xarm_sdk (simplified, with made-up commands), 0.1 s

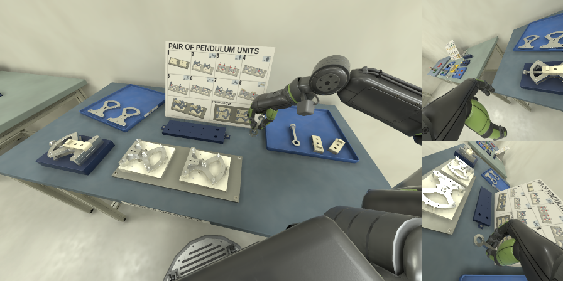R 389 -298 87, 7 -3 -100, 77 64 3, 4, tips 15 38 124, 23 56 126, 6 56 125, -10 42 56, -22 42 51. L 419 480 182, 1 0 -100, -96 -26 -1, 80, tips 15 1 124, 24 -95 125, 7 -94 125, -10 -40 66, -22 -39 60. Base. Camera 95 -26 408, 64 -22 -73, -33 -94 0
right.set_servo_cartesian([389.1, -298.4, 87.4, 178.0, 4.2, 129.5])
right.set_gripper_position(31)
right.move_thumb(14.8, 37.7, 124.3)
right.move_index(23.2, 56.1, 125.7)
right.move_middle(6.3, 56.5, 125.5)
right.move_ring(-9.9, 42.1, 56.0)
right.move_little(-21.7, 42.2, 50.7)
left.set_servo_cartesian([418.5, 479.8, 181.7, -179.7, -0.3, -74.7])
left.set_gripper_position(712)
left.move_thumb(15.0, 0.9, 124.3)
left.move_index(24.1, -94.9, 125.3)
left.move_middle(6.7, -94.1, 125.1)
left.move_ring(-9.9, -40.2, 66.1)
left.move_little(-21.6, -38.7, 59.6)
base.move(0.0, 0.0, 0.0)

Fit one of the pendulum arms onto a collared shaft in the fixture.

right.set_servo_cartesian([392.1, -243.8, 88.9, 176.7, 2.6, 118.4])
right.set_gripper_position(0)
right.move_thumb(16.8, 50.3, 120.2)
right.move_index(22.9, 50.6, 123.7)
right.move_middle(5.8, 51.6, 123.3)
right.move_ring(-10.4, 41.6, 56.7)
right.move_little(-21.3, 42.2, 50.5)
left.set_servo_cartesian([418.8, 480.0, 181.5, -179.7, -0.3, -74.7])
left.move_thumb(15.0, 0.8, 124.3)
left.move_index(24.0, -95.6, 125.2)
left.move_middle(6.8, -93.9, 125.1)
left.move_ring(-9.9, -40.2, 66.3)
left.move_little(-21.3, -38.8, 58.7)
